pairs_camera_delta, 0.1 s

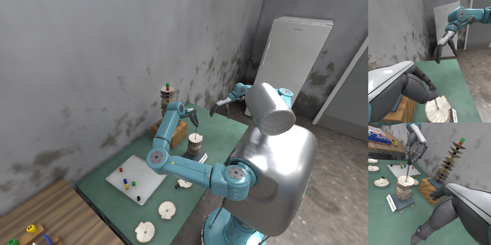R 247 -44 1153, -8 94 34, -99 -12 9, 96, tips 15 -13 123, 24 106 124, 7 106 125. L 76 4 1015, 47 73 50, -14 62 -77, 5, tips 16 -32 124, 16 -60 126, 6 -45 64. Base. Camera 930, 4 -79 -61

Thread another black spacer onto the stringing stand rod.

R: position x=+0 y=+0 z=+0 thumb thumb_x=+0 thumb_y=+0 thumb_z=+0 index index_x=+0 index_y=+0 index_z=+0 middle middle_x=+0 middle_y=+0 middle_z=+0 | L: position x=-2 y=+35 z=+27 grip=-5 thumb thumb_x=+1 thumb_y=-5 thumb_z=-1 index index_x=+1 index_y=+6 index_z=-2 middle middle_x=+0 middle_y=+0 middle_z=+0 | base forward=+0 left=+0 turn_left=+0.0
